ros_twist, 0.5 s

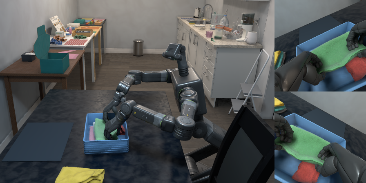R 543 209 829, -19 24 -95, 98 13 -16, 23, tips 15 29 124, 21 67 125, 4 67 125, -12 67 121, -28 67 109. L 521 358 829, -12 -28 -95, -98 -12 16, 23, tips 15 -30 123, 21 -68 124, 5 -68 124, -13 -65 121, -28 -67 109. Base. Camera 426 1706 1632, -2 -93 -37, -100 1 2

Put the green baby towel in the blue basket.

right_twist: {linear: {x: -0.006, y: -0.001, z: 0.040}, angular: {x: -0.03, y: 0.12, z: 0.00}}
right_gripper: {position: 0.033}
right_thumb: {thumb_x: 0.000, thumb_y: -0.005, thumb_z: 0.000}
right_index: {index_x: 0.000, index_y: 0.003, index_z: 0.000}
right_middle: {middle_x: 0.000, middle_y: 0.002, middle_z: 0.000}
right_ring: {ring_x: 0.000, ring_y: 0.008, ring_z: 0.000}
right_little: {little_x: 0.000, little_y: 0.003, little_z: 0.000}
left_twist: {linear: {x: -0.008, y: -0.001, z: 0.038}, angular: {x: -0.03, y: 0.12, z: 0.00}}
left_gripper: {position: 0.034}
left_thumb: {thumb_x: 0.000, thumb_y: 0.006, thumb_z: 0.001}
left_index: {index_x: 0.000, index_y: -0.003, index_z: 0.001}
left_middle: {middle_x: -0.002, middle_y: 0.003, middle_z: 0.002}
left_ring: {ring_x: 0.000, ring_y: -0.003, ring_z: 0.000}
left_little: {little_x: 0.000, little_y: -0.003, little_z: 0.000}
cmd_vel: {linear: {x: 0.000, y: 0.000}, angular: {z: 0.000}}
